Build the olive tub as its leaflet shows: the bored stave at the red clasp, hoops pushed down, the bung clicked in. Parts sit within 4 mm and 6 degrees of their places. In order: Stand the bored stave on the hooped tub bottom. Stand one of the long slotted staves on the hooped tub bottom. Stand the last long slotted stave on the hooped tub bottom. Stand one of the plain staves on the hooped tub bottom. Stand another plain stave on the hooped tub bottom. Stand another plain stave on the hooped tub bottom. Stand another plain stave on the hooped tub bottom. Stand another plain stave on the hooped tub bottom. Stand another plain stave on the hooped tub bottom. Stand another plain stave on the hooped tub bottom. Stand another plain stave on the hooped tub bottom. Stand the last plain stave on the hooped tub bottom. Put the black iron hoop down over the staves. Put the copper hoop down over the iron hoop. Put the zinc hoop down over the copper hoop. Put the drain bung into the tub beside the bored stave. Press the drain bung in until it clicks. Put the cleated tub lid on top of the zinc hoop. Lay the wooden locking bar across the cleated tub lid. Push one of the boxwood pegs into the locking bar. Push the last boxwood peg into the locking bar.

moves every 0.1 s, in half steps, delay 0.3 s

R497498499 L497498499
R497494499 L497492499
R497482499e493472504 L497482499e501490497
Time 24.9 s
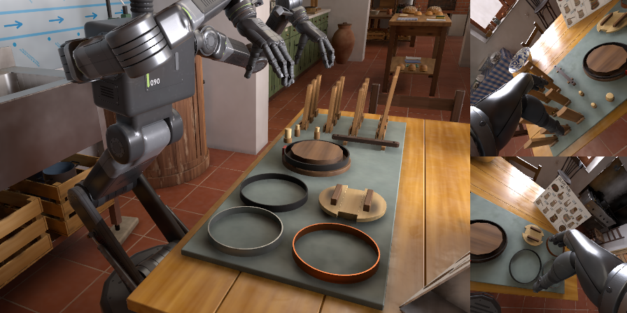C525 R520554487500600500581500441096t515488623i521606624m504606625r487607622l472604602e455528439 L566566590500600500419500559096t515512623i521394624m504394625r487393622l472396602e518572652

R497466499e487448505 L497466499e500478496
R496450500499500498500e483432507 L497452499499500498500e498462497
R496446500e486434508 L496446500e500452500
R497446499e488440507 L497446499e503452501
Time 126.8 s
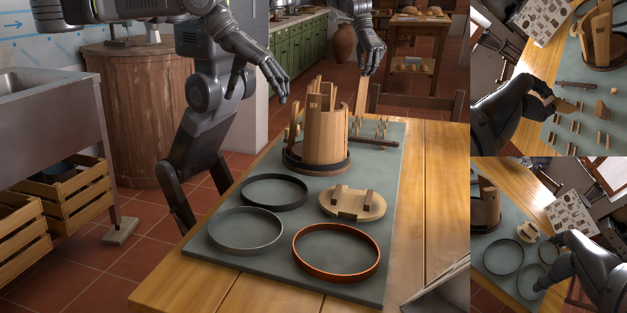C525 R511557455500600500598500479096t515488623i521606624m504606625r487607622l472604602e409512466 L608572578499600503473497596009t515466624i524442625m506442625r490457556l478458551e589513675

L472500445498538501500
L472500445497538499500
L468504447498540501500
L470502446498540501500
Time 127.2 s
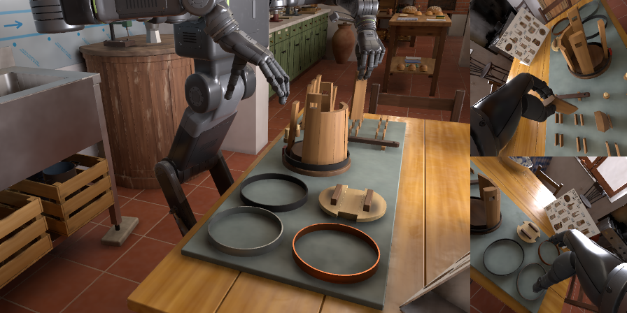C525 R511557455500600500598500479096t515488623i521606624m504606625r487607622l472604602e409512466 L603572568500600503498497600009t515466624i524442625m506442625r490457556l478458551e598512665

L470502446498540501500
L467504445498540501500
L465506446498538501500
L462508443497538499500e524502420
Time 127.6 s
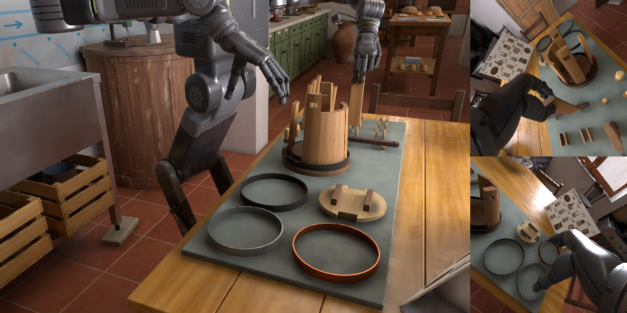C525 R511557455500600500598500479096t515488623i521606624m504606625r487607622l472604602e409512466 L596573555500600502529498596009t515466624i524442625m506442625r490457556l478458551e606510652

L459512443497538499500e521502418
L457516448497530502500e516506425
L461520462499518503500
L471516477
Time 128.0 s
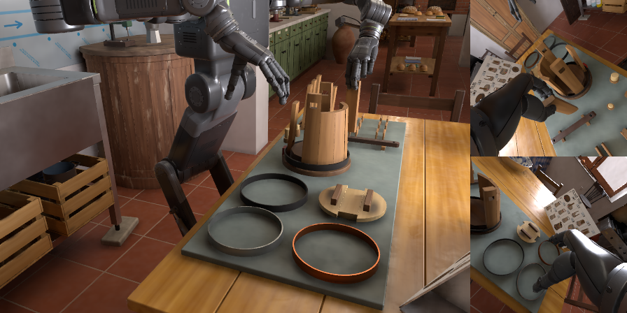C525 R511557455500600500598500479096t515488623i521606624m504606625r487607622l472604602e409512466 L590574544500600501552499585009t515466624i524442625m506442625r490457556l478458551e612510636

hold
hold
hold
hold
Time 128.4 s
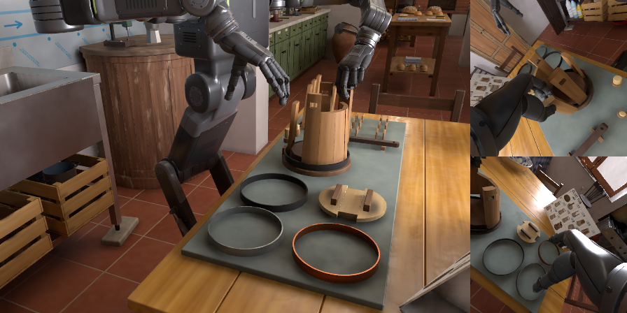C525 R511557454500600501598500479096t515488623i521606624m504606625r487607622l472604602e409512466 L582578534500600500567500574009t515466624i524442625m506442625r490457556l478458551e615511623

hold
L499498503
L500498504
hold
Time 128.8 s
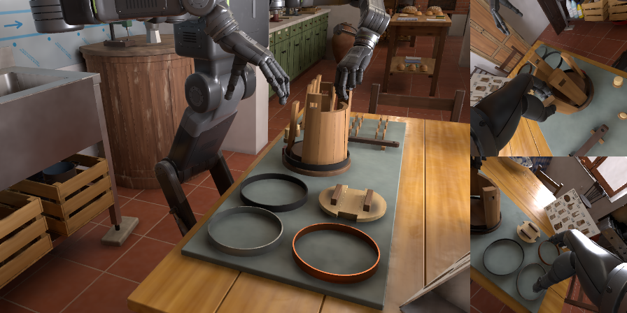C525 R511557454500600500598500479096t515488623i521606624m504606625r487607622l472604602e409512466 L581579534500600500567500574009t515466624i524442625m506442625r490457556l478458551e615512623

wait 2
L494502497497504499500
L487506493496506500500
L487506493499506503500
L492502498503504505500
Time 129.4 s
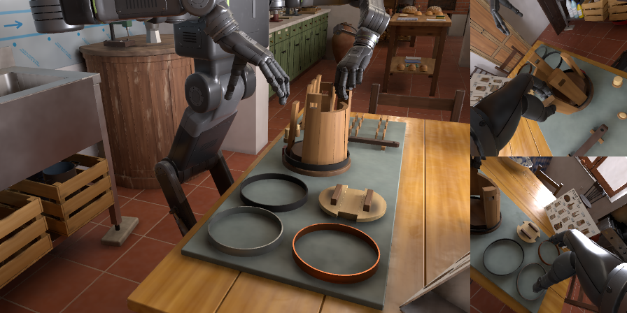C525 R511557455500600500598500479096t515488623i521606624m504606625r487607622l472604602e409512466 L581579534500600500567500574009t515466624i524442625m506442625r490457556l478458551e615512623

L494500501499512507500
L495500503495522507500
L496500505491528505500
L495500503492528502500
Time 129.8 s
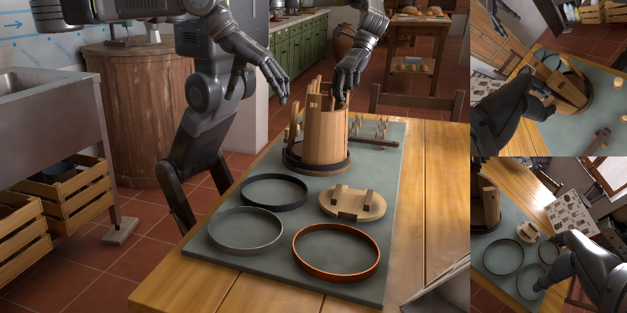C525 R511557454500600500598500479096t515488623i521606624m504606625r487607622l472604602e409512466 L579580533498600500570502572009t515466624i524442625m506442625r490457556l478458551e615513621

L492504498496518497500
L487510493502506492500
L486514492507500487500
L487516493508500486500e501480465
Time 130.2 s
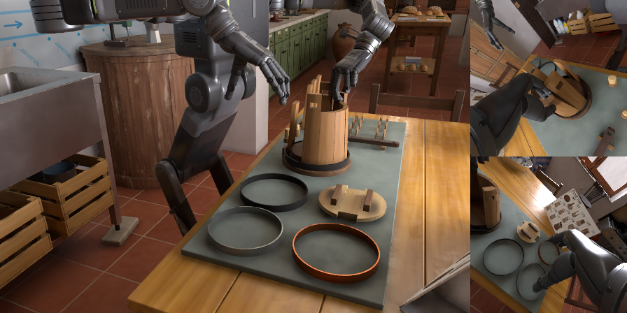C525 R511557455500600500598500479096t515488623i521606624m504606625r487607622l472604602e409512466 L578580533494600496581507558009t515466624i524442625m506442625r490457556l478458551e615517620

L491520496505500488500
L495520498502500492500
L498512501
L499504503502500499500
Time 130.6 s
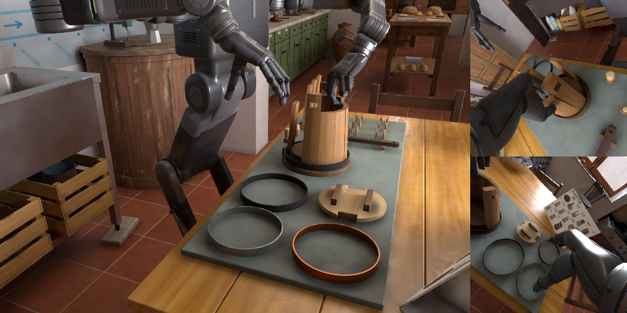C525 R511557454500600500598500479096t515488623i521606624m504606625r487607622l472604602e409512466 L575583531502600500583499556009t516466624i524442625m506442625r490457556l478458551e615515614

hold
hold
Lt501490497i499505499m500504498
Lt500497499i500502499m500501499
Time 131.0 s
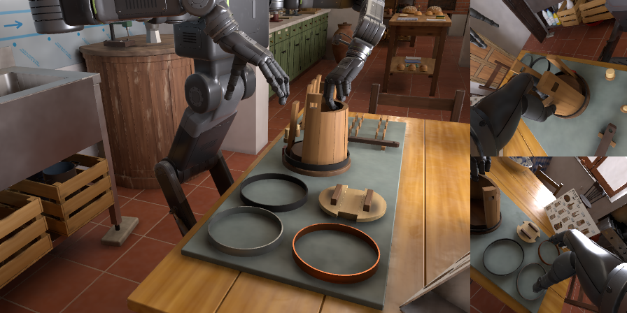C525 R511557454500600500598500479096t515488623i521606624m504606625r487607622l472604602e409512466 L575586531505600501583495556009t516466624i524442625m506442625r490457556l478458551e615515612

Lt500501500i500499500m500499500
Lt500501500i500499500m500499500
Lt500502500i500498500m500498500
Lt500502500i500497500m500497500
Lt500506500i500494500m500493500r500501501l500501501
Lt500507500i500492500m500491500r500501502
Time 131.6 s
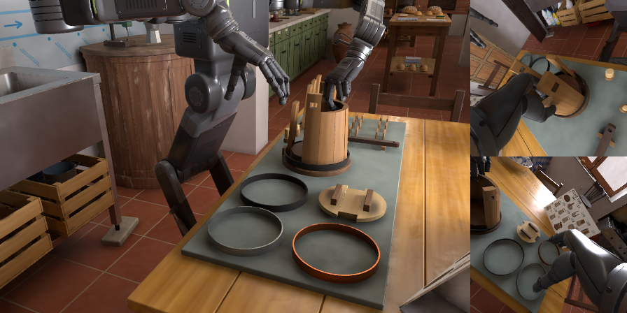C525 R511557454500600501598500479096t515488623i521606624m504606625r487607622l472604602e409512466 L575586531505600502583495556012t515468624i524441625m506441625r490457556l478458551e615515612

Lt500505500i500493500r500502506l501502505
Lr500501504l501501504
Lr500503504l501502504
Lr500502503l500501505
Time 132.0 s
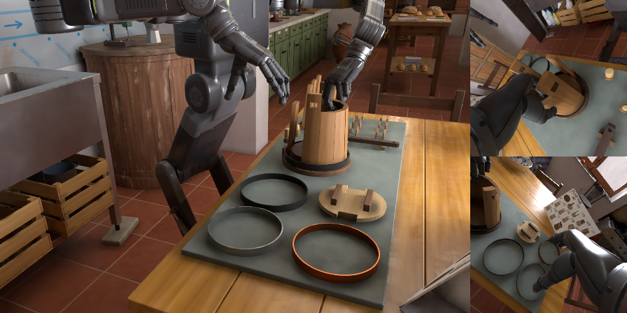C525 R511557454500600501598500479096t515488623i521606624m504606625r487607622l472604602e409512466 L575586531505600502583495556020t515472624i524436625m506436625r490458556l478459551e615515612

L501496502r500501503
L501480502r500500502
L501462502r500500502
L501448502r500500502
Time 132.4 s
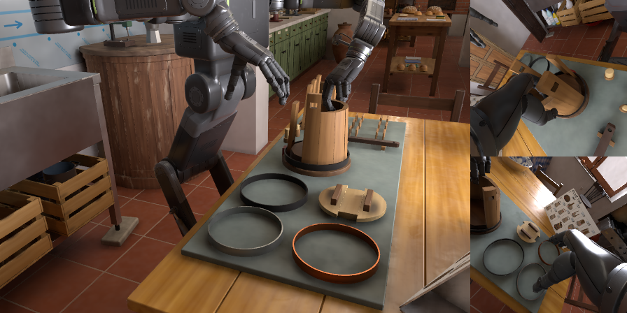C525 R511557454500600501598500479096t515488623i521606624m504606625r487607622l472604602e409512466 L575586531505600502583495556030t515475624i524431625m506431625r491461562l479461557e615515612

L499436503
L499422503r500499501e498460505
L499412503
L501424502
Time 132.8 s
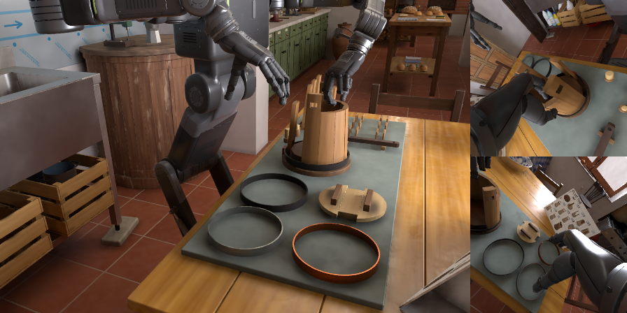C525 R511557454500600501598500479096t515488623i521606624m504606625r487607622l472604602e409512466 L575581531505600501583495556030t515475624i524431625m506431625r491461565l478461559e615512613

L499444503
L501470502
L501488502
hold
